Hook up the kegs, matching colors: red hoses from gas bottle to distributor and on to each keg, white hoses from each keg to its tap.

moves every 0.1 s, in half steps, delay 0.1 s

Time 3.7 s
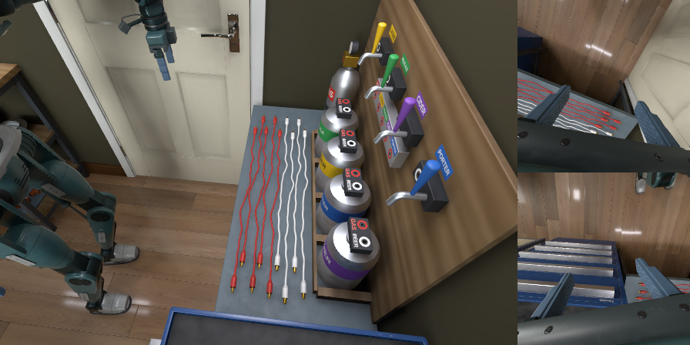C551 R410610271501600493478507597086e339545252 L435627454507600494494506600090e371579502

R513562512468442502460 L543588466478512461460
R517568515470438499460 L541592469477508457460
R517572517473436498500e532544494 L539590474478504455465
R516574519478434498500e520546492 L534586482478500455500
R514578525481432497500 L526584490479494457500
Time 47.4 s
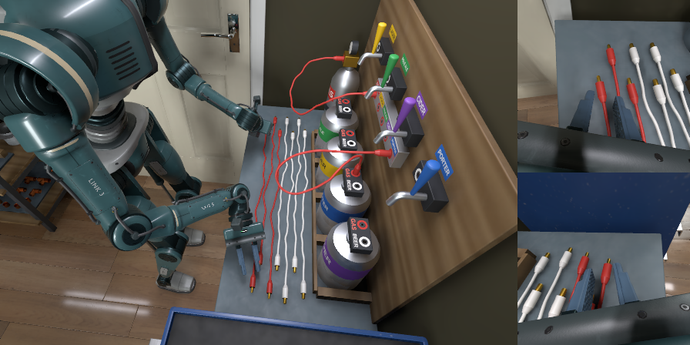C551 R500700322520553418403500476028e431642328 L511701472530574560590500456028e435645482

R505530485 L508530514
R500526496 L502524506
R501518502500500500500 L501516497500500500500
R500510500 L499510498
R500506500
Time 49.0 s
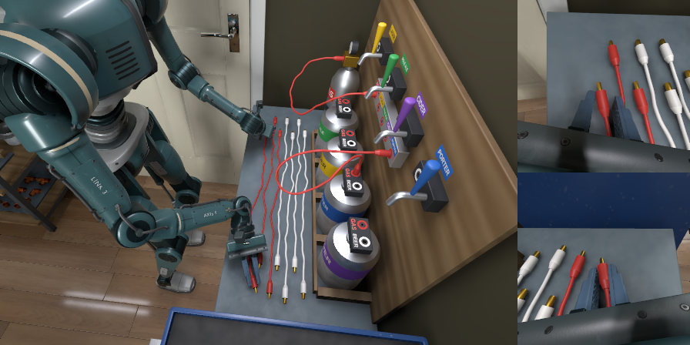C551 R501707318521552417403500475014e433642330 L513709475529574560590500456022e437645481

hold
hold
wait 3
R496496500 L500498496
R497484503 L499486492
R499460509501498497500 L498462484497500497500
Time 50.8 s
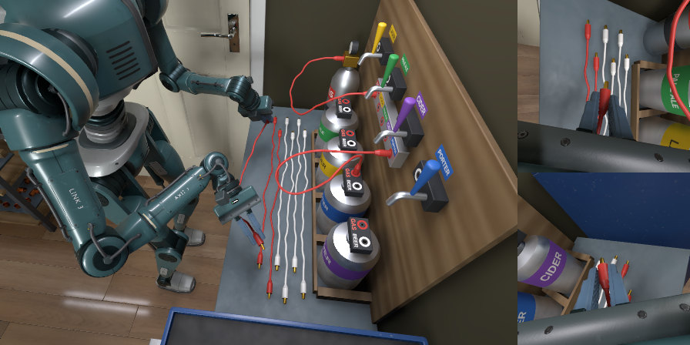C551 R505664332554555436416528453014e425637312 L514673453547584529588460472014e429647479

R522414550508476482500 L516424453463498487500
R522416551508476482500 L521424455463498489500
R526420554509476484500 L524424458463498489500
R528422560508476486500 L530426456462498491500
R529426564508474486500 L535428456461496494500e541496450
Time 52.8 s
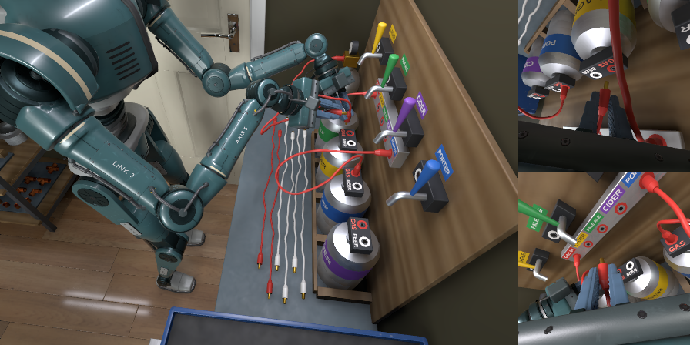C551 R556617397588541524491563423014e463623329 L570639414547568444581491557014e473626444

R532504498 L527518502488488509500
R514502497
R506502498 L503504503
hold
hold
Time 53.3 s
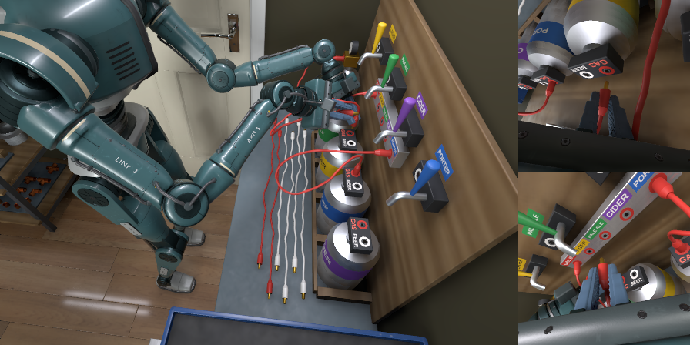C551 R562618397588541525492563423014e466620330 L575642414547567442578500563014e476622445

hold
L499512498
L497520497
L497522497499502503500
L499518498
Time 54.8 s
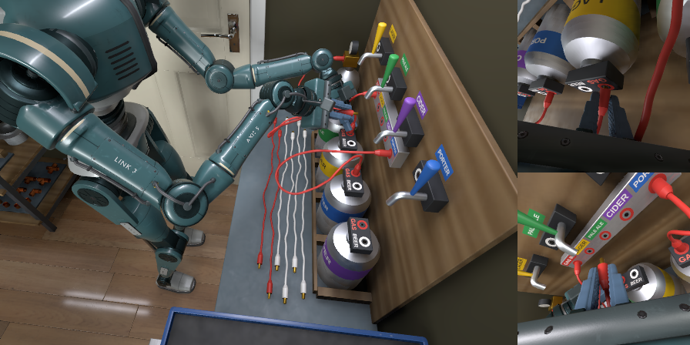C551 R561617397588541525492563423014e466620330 L574649414546567442578500563014e475624446

L491560499507502512500
L489562500508502514500
L489564500
L489562500
L494546500506502510500
L496528501505502507500
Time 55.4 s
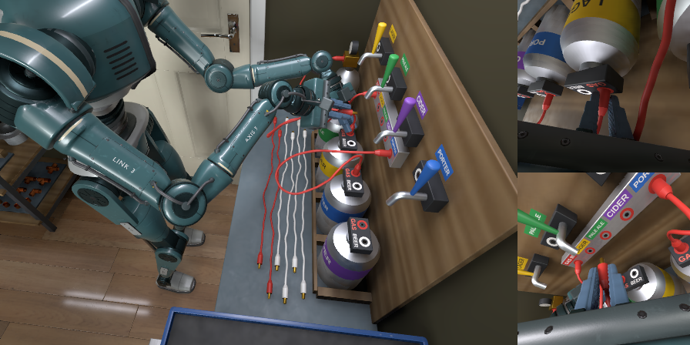C551 R561617397588541525492563423014e466620330 L574650414547567442578500563014e475624446

L498516501501500504500
L501508502501500502500
L501506502
hold
L501504502
hold
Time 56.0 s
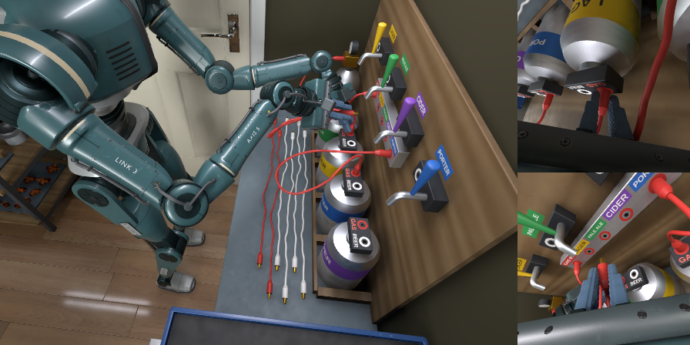C551 R561618397588541525492563423014e466620330 L574650414546567442578501563014e475624446

L500500500500500500500
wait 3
L500500500500500500514
hold
L500502500
hold
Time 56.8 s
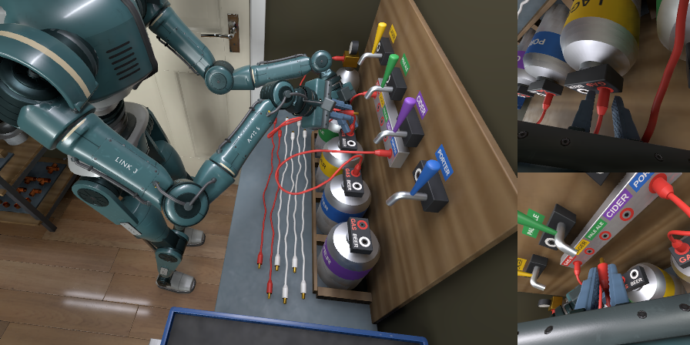C551 R561618397588541525492563423014e466620330 L574650414547567442578500563028e474625446

hold
R504504511 L497498503
R511508523 L493494509501500502500
R522512541 L483480524
R536518553 L475464535
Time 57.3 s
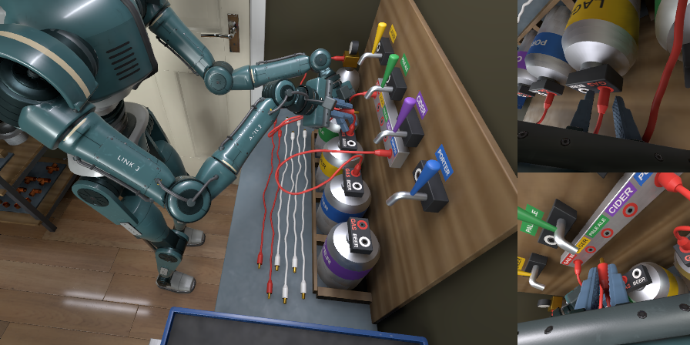C551 R563619400588541525492563423014e467620332 L573649415546567442578500563028e474625446

R546520553502500499500 L467452543
R550518541 L464450546
R542512524 L468458540500502500500
R530508512 L477468530
R517504504 L488484518
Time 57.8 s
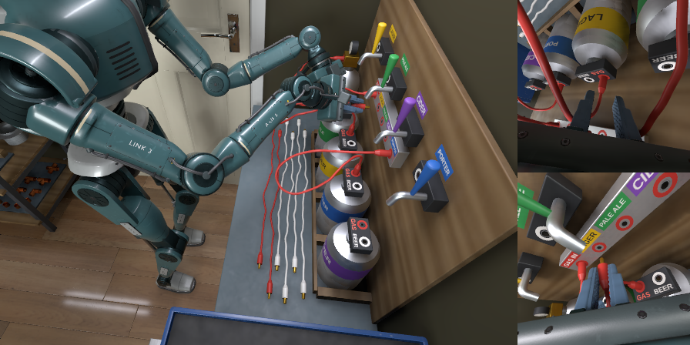C551 R574623410588541525492564424014e473616345 L565637426546567442578500562028e471629449

hold
L500498500
hold
hold
hold
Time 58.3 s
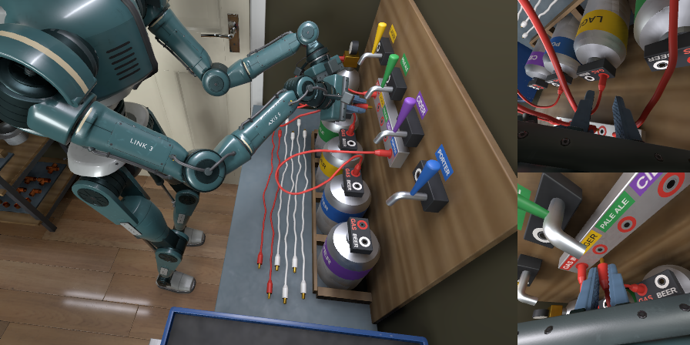C551 R576623411588541525492564424014e473615347 L564636427546567442578500562028e471629450

hold
R507498497
R516496496499500498500
R518496497
R516500498
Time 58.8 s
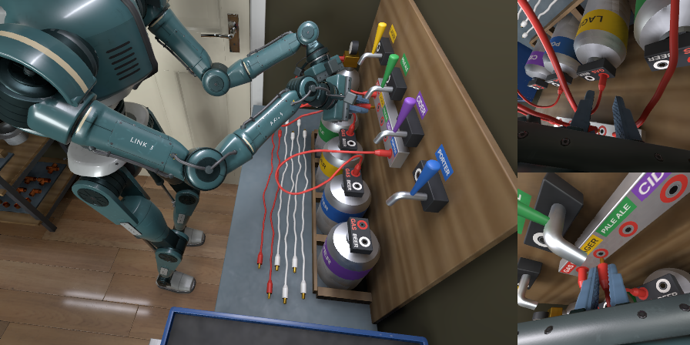C551 R578623410588540525492564423014e474614347 L564636427546567442578500562028e471629450

R516500498
R516498498
R512500497
R507500497500502500500
hold
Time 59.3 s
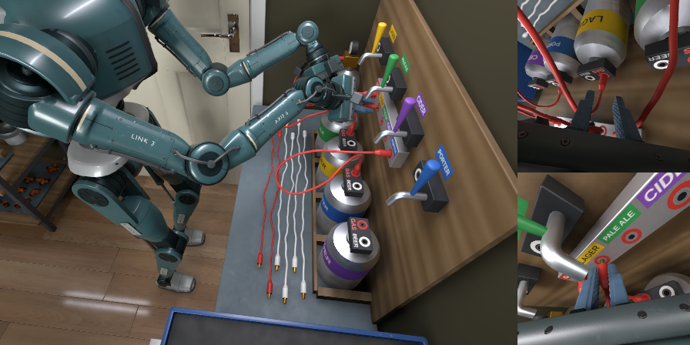C551 R581623410588541525492564424014e476612348 L564636427546567442578500562028e471629450

hold
hold
R515500494499502498500
R522500491
R530502488499504498500
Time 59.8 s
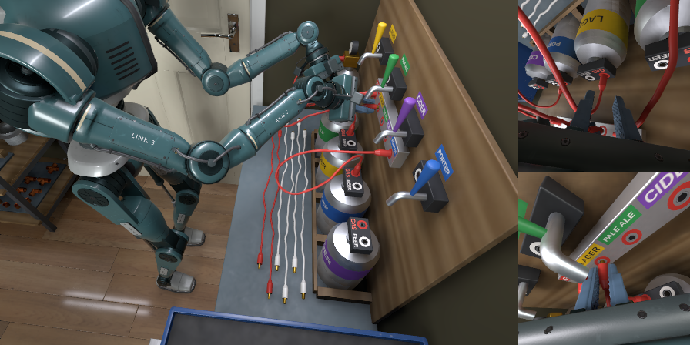C551 R582623410588541525492564424014e476611349 L564636427546567442578500562028e471629450

R533502485499504496500
R540502480498506494500
R543504479
R537504479499508496500
R534504478
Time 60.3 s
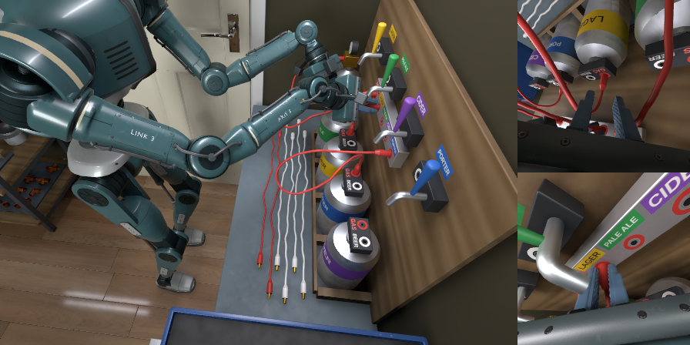C551 R583623410588541525492564424014e477610350 L563635427546567442578500562028e471629450

R524502484499504496500
R513500490499502498500 L506506500
R507500495499500498500
R501500497
R501498497
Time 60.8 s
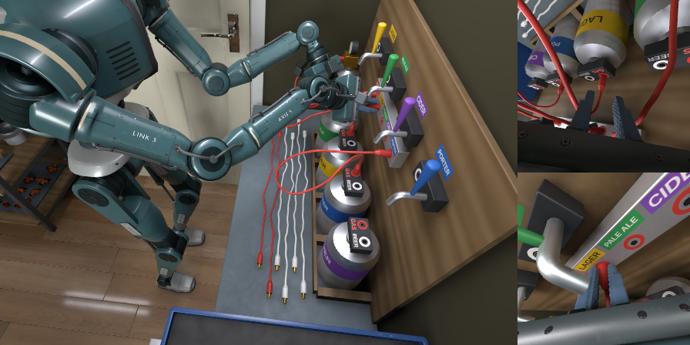C551 R583623410588541525492564424014e477610350 L564636427546567442578500562028e471629450

R501498497500500500500
hold
hold
hold
hold
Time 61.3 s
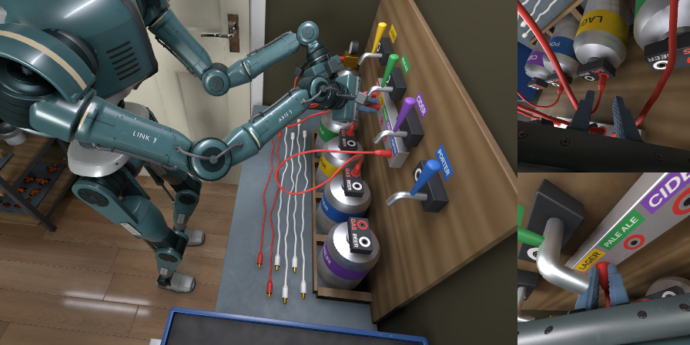C551 R583623410588541525492564424014e477610350 L564636427546567442578501562028e471629450

hold
hold
R499498498499500498514
hold
R500500500
hold
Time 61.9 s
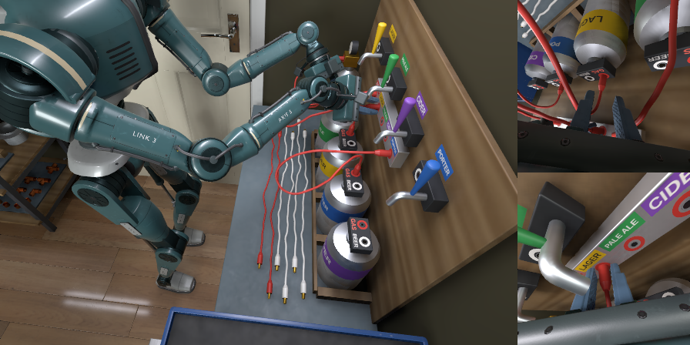C551 R583622409588540525492564423026e477610349 L564636427546567442578500562028e471629450

R496500501 L499498503
R488496496 L494492507
R476490492 L487480516
R460484490 L479470528
R448482488500502500500 L471460537
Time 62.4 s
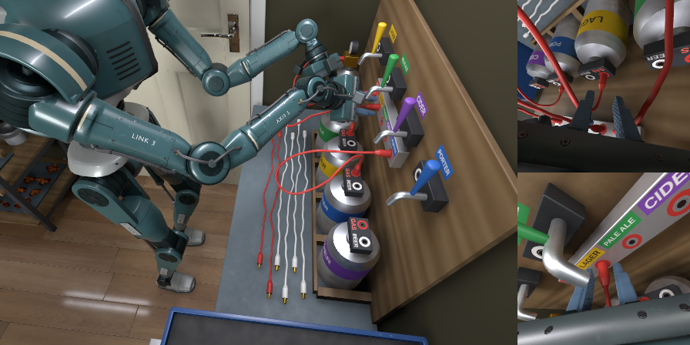C551 R581622409588540525492564423028e476612347 L563634429546567442578500562028e471629450

R441482487499504498500 L467456541
R436482484500506496500e470538473 L464454544504500499500e502502510
R435486482501510491500 L462458545506502493500
R435490482502516489500 L462458547510504487500
R435494482504520488500 L461462549516504481500
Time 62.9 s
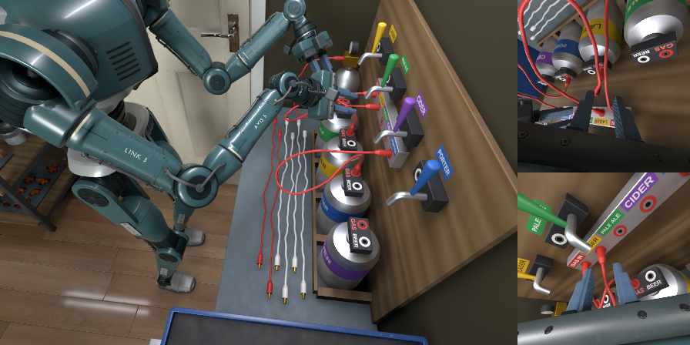C551 R565617405591537521491564424028e469620340 L554623440548567443578497562028e471630454

R434500481506522487500 L461466554523504476500
R432504479505522490500 L459470555527504475500
R433510481505522492500 L457474555529502476500e472522560
R436514480507524495500 L455482556531500479500e463522585
R437520477506524500500 L453490557532498483500e456516601
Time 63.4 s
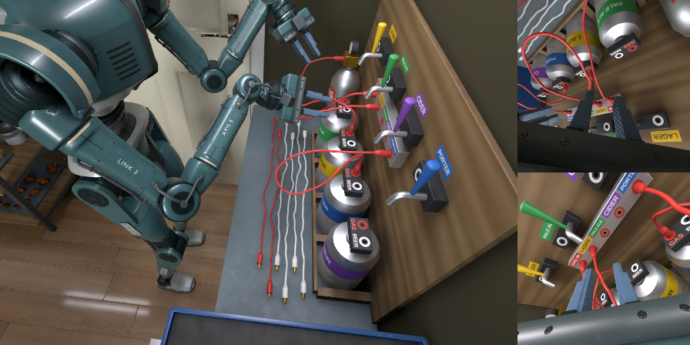C551 R547617399596527504484568429028e458631339 L543614454560567456576469556028e465635464

R437524477503524503500 L452500558534498489500e452508607
R439530476503524507500 L450510554536498492500e446500609
R441536476503524512500 L449520552537498496500e445498590
R443542475501522514500 L449528550537498501500e446500564
R449548473501520514500 L451538545538498504500e445502545
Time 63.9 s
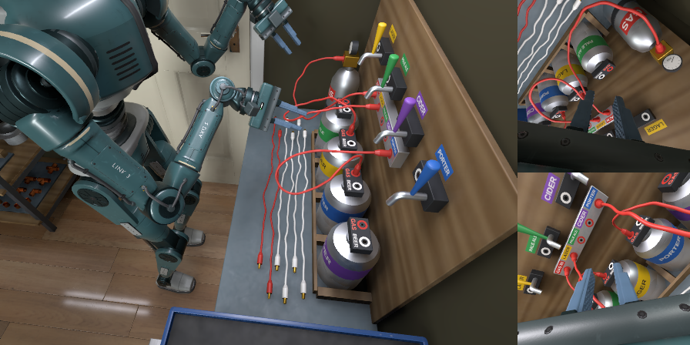C551 R531624393594532485466570437028e447639342 L530614469568571479571445544028e452637491

R455552473502518516500 L453548538537498507500
R459558471500518517500 L457556532538500509500
R463560471499516520500 L461562526537500511500
R469564469497516520500 L463566521537500513500
R473564470497516520500 L468568517536502514500
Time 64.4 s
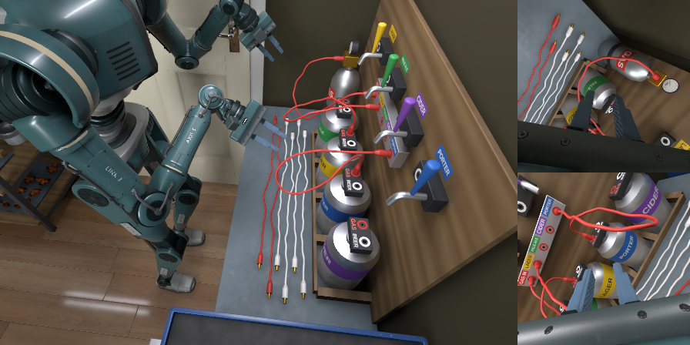C551 R519638386584545470446564445028e438643343 L518627479563577505575438524028e437637502

R478566470497516520500 L473570513536504514500
R479566469497514520500 L478572509534504515500e473496513
R483566468497514520500 L481572507534504515500e481502501
R484566465497514520500 L485572506534504517500e487508490
R486564465495514521500 L489572504534504517500e496508489
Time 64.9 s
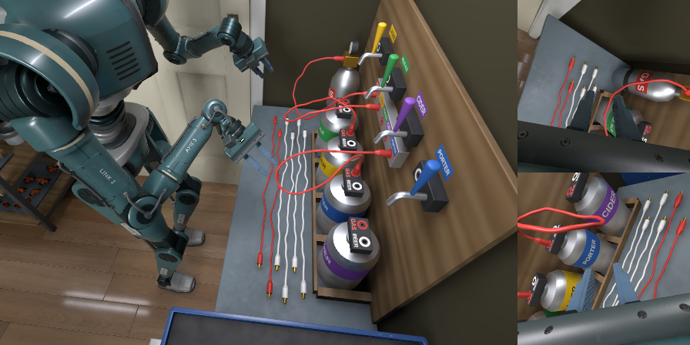C551 R513656378569559458428551452028e432645343 L511646482553579529583444501028e428636506

R485564463495512521500 L493574503534506517500
R487564462495512521500 L496574501534506517500
R487562462495512521500 L501570502533508517500
R488560459495514521500 L504570500533508517500
R488558458495514521500 L509570501533508517500
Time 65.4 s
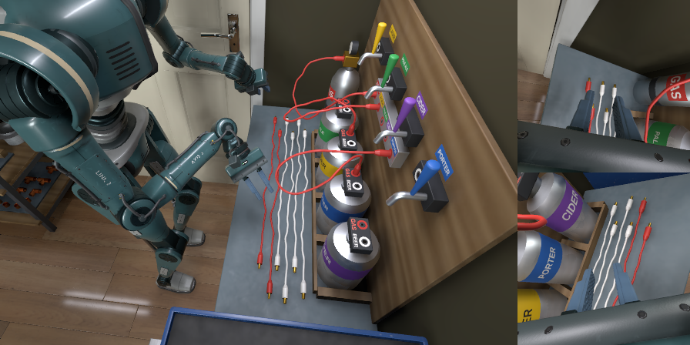C551 R509673368552568449415534460028e430646342 L509665483544574551590460481028e429637503

R489556455494512522500 L513570499533508517500
R488556453494512522500 L518568502531510518500
R488554453494512522500 L520568501530510516500
R488550453495512519500 L522566500530510516500
R488546453495510519500 L523562499527510515500
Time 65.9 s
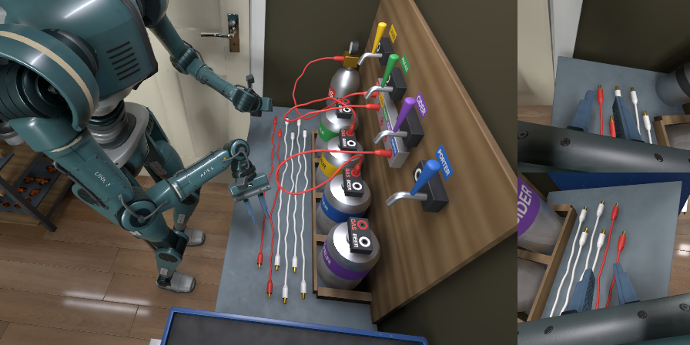C551 R506688356531574440406514469028e431645342 L513684483538563568592483465028e437640496

R490540457496510517500 L522552500522510513500
R493528471496508512500 L515536500516508509500
R493516483 L509522501508504505500
R497506493499502503500 L504510500
L500502500501500502500
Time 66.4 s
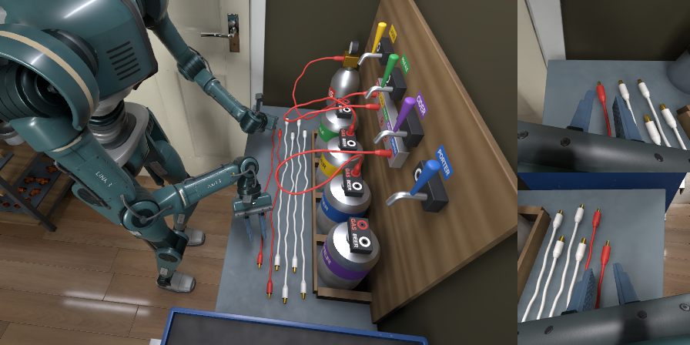C551 R504697347517574435403501476028e432645341 L518696483537553576590500456028e444641488

L500500500
hold
hold
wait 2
L498502501
hold
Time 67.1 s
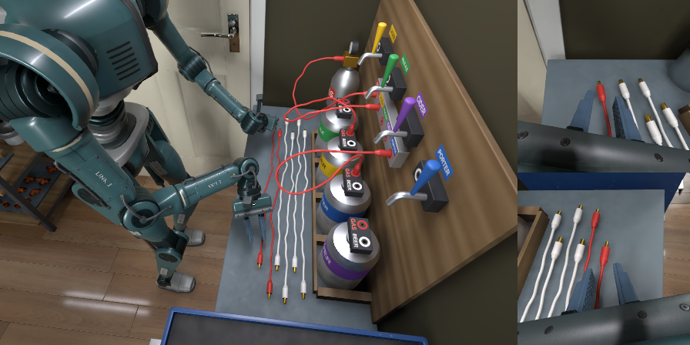C551 R504697346516574435403500476028e433645342 L518696483537553577590501456028e444641488

hold
hold
R503504490 L504506509
R504510477500498500500 L510514520
R508520460 L519524531499500498500
R509528451 L523532538
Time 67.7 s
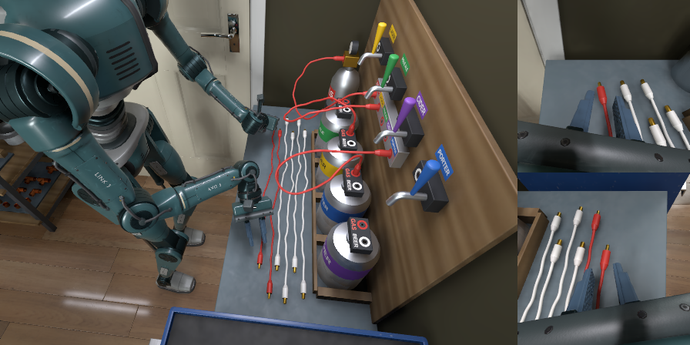C551 R504698343517574435403500476028e432645340 L519698486537553577590501456028e444641488

R510530455 L520534535
R507530469 L514534525
R502528484 L507530512
R500524496 L501524504
R501518502 L499518498
